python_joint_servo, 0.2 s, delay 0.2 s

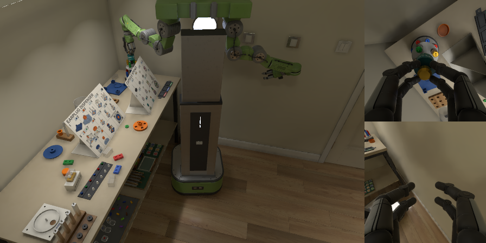R joints 88 8 61 4 100 -140 19, 264 -547 160, 67 51 -54, 60 -80 0, 40, tips 18 -28 147, 18 28 146, -18 28 146, -18 -28 147. L joints 41 26 59 18 47 -130 49, 498 553 259, 0 0 -100, -74 -67 0, 18, tips 18 16 147, 18 -17 147, -18 -17 147, -18 17 147. Torso joints 821. Base. Camera -1484 116 1150, 77 0 -64, 0 -100 -1
right.servo_j([1.542, 0.142, 1.070, 0.076, 1.749, -2.436, 0.335])
right.gripper.move(0.040)
right.move_thumb(0.018, -0.028, 0.147)
right.move_index(0.018, 0.028, 0.146)
right.move_middle(-0.018, 0.028, 0.146)
right.move_ring(-0.018, -0.028, 0.147)
left.servo_j([0.708, 0.447, 1.037, 0.316, 0.817, -2.262, 0.847])
left.gripper.move(0.018)
left.move_thumb(0.018, 0.016, 0.147)
left.move_index(0.018, -0.017, 0.147)
left.move_middle(-0.018, -0.017, 0.147)
left.move_ring(-0.018, 0.017, 0.147)
torso.move(0.821)
base.move(0.000, 0.000, 0.000)

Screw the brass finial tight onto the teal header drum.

right.servo_j([1.542, 0.141, 1.076, 0.074, 1.751, -2.439, 0.338])
right.move_index(0.018, 0.029, 0.146)
right.move_ring(-0.018, -0.028, 0.146)
left.servo_j([0.708, 0.450, 1.049, 0.297, 0.812, -2.257, 1.124])
left.gripper.move(0.007)
left.move_thumb(0.018, 0.009, 0.145)
left.move_index(0.018, -0.008, 0.144)
left.move_middle(-0.018, -0.008, 0.144)
left.move_ring(-0.018, 0.006, 0.144)
torso.move(0.819)
